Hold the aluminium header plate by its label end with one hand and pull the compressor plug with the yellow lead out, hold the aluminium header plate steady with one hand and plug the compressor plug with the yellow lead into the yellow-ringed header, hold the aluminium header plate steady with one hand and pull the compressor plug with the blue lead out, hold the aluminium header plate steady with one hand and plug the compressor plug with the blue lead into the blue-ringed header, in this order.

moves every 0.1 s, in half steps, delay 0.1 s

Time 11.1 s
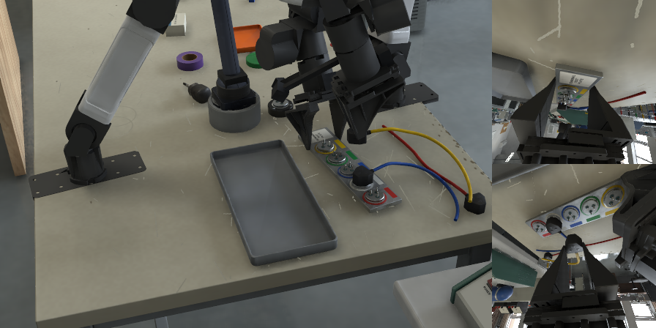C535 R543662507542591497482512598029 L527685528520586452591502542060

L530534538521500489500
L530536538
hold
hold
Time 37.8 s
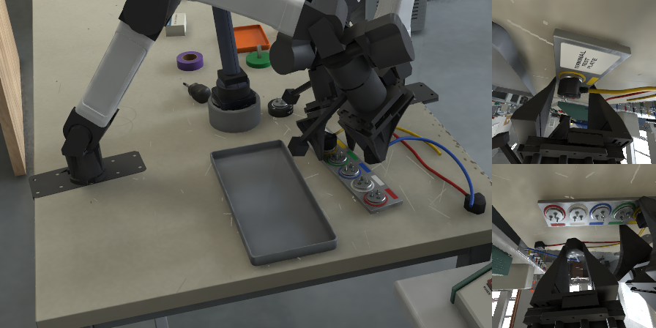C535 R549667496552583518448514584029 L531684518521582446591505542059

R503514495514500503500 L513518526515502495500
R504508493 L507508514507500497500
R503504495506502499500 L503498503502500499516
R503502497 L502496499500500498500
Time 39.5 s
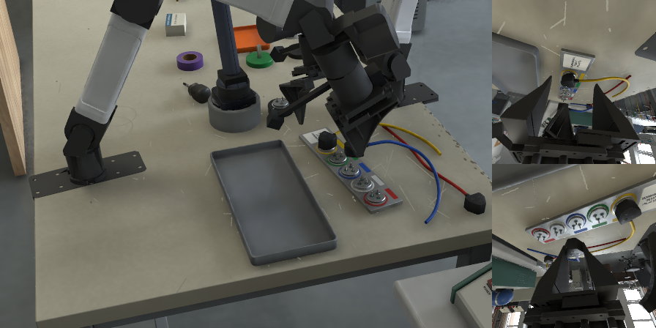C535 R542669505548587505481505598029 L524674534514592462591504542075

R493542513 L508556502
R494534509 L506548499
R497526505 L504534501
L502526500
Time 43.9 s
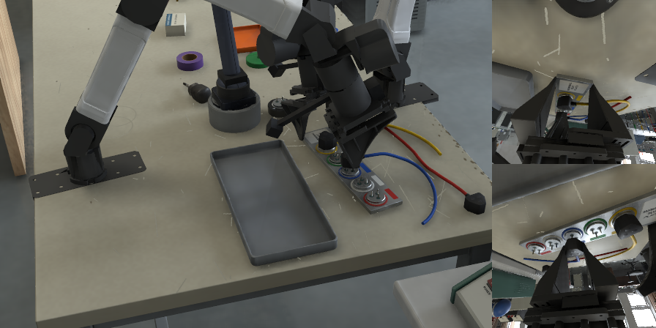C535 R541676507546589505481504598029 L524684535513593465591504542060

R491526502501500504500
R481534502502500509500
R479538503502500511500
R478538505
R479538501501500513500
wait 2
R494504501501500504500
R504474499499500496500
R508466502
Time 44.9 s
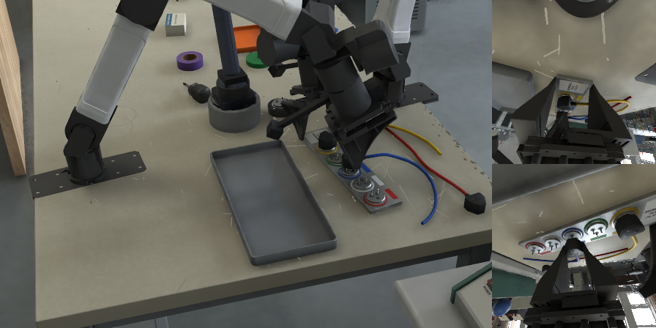C535 R542676506547588505481505598029 L524684535513593465591504542060

R508468500
R506486501500500498500
R500508500500500502500
R498514501
hold
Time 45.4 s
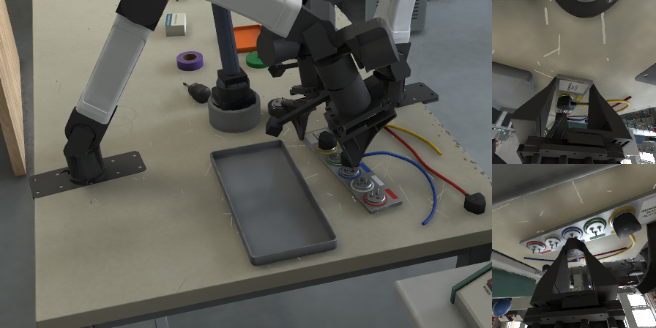C535 R541675507546589505481504598029 L524684535513593465591504542060

R498516501
R496520501
R496520501
R496518501
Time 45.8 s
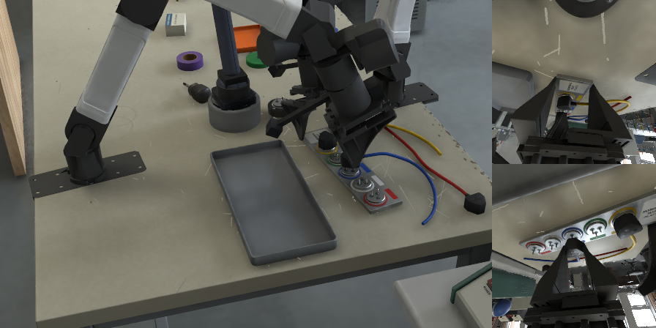C535 R541676507546589505481504598029 L524684535513593465591504542060

R498516500
R498518500
R487526503501500506500
R483532504502500509500
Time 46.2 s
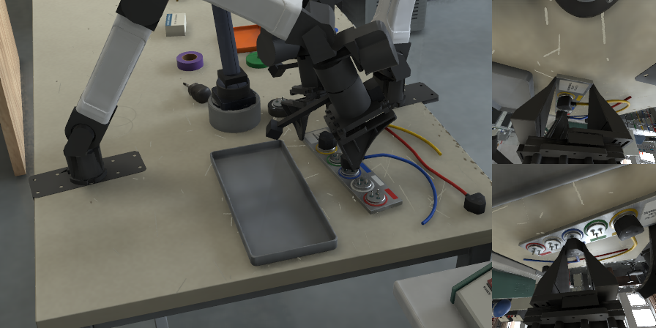C535 R541676506547588505481505598029 L524684535513593465591504542060

R481534504502500511500
R481536504
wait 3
R431588506504502536500
R383636510505504557500
R349662514507504574500
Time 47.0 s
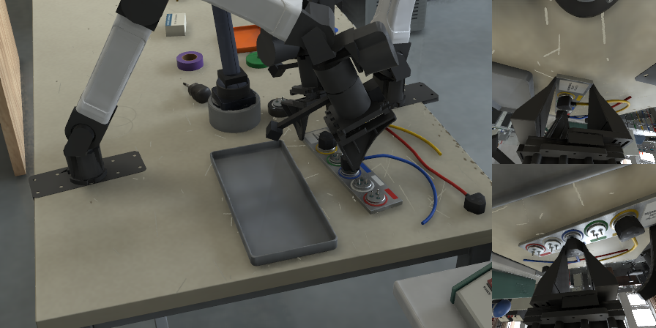C535 R541677506547588505481504598029 L524684535513593465591504542060

R324678514507504586500
R314686514507504592500
R311686509507504594500
R306688512506504596500
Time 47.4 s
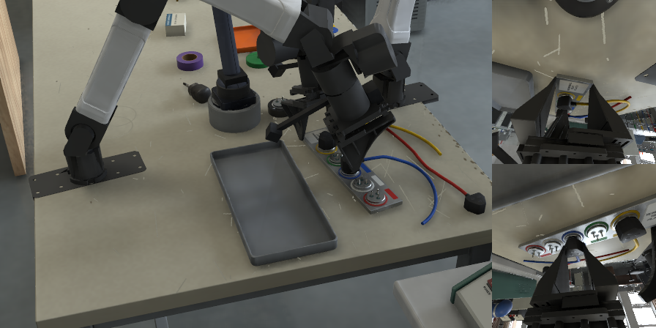C535 R540679507545589506482503598029 L524684535513593465591504542060

R302688511506504598500
R298684512506504598500
R292688513507502600500
R286690512507504602500
R279692514506502606500
R275688513506504606500
R500500502500500500500 L500500500500500500500
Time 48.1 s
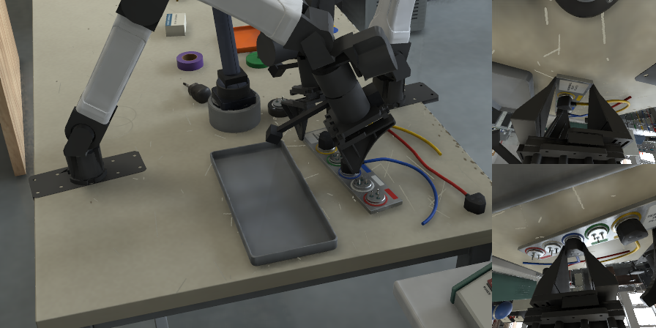C535 R541678507547588505482504598029 L524684535513593465591504542060

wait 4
R497506503501498502500
R507492504501498496500
R509490504501498494500
R507494504501498496500
R496508507501498502500
R486520505503500507500
R486524507502500509500
R486524507502498509500
hold
hold
R486522505502498509510
R489520504502500509509 L500502500500500500516
R489520504
hold
hold
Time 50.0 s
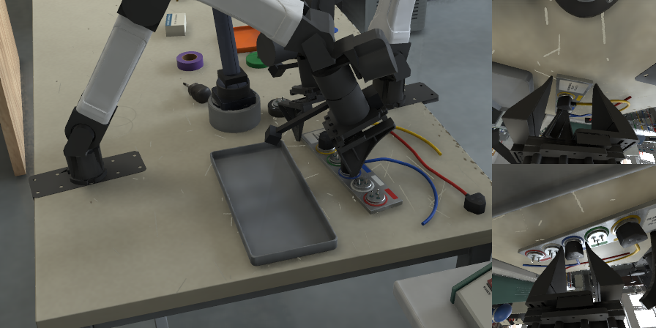C535 R541680506546589505483503598038 L524684535513593464591504542075

R497506505501498502500
R499490504502498500500
R500470502502498500503 L500498500
R500450500502498499500 L498480501500500502500
R499434494501500496520 L497458505499500506500
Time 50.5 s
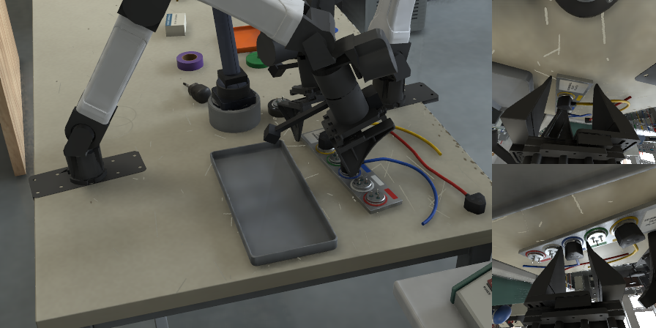C535 R540678506544590506482503598041 L524684535513593465591503542075

R496418481501500496500 L498436508497500505500
R494406466501500494514 L501424515
R493410457 L511422531
R493424459 L521424544
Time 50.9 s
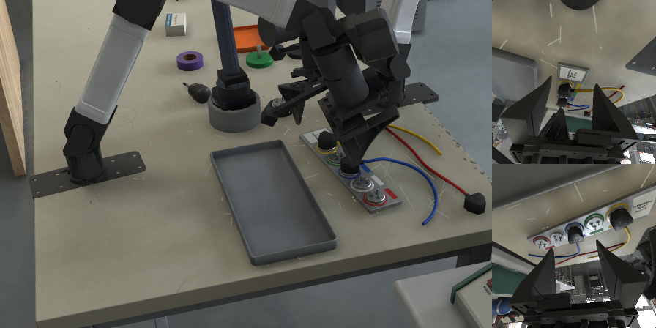C535 R539666502545589506483502598075 L525673538511593464591505542075

R494448474 L524434547
L520446538
R499478494 L513464524
hold
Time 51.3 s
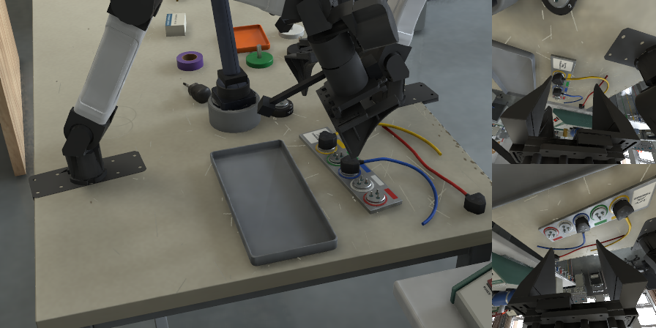C535 R538662499544589506483502598075 L528665544511593464591505542075

R503480497499498496500
hold
hold
hold
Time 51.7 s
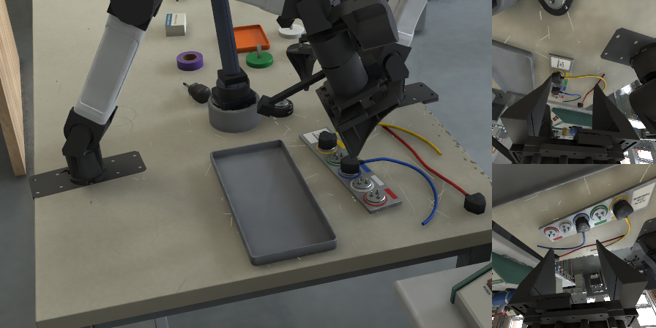C535 R538662499544589506482502598075 L529664545512593464591505542075

hold
hold
hold
hold
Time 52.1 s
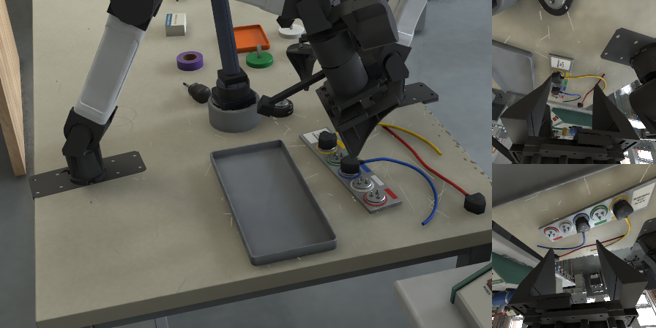C535 R538662499544589506482502598075 L529664545512593464591505542075

hold
hold
hold
hold
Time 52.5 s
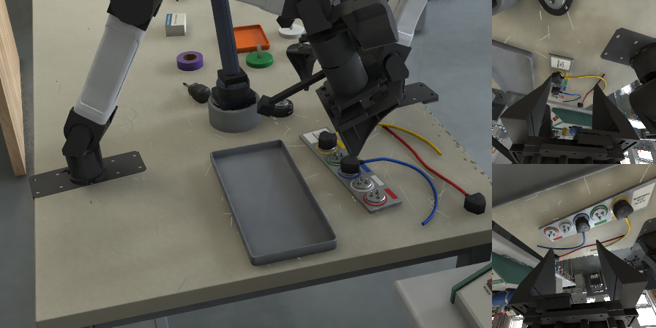C535 R538662499544589506482502598075 L529664545512593464591505542075

done
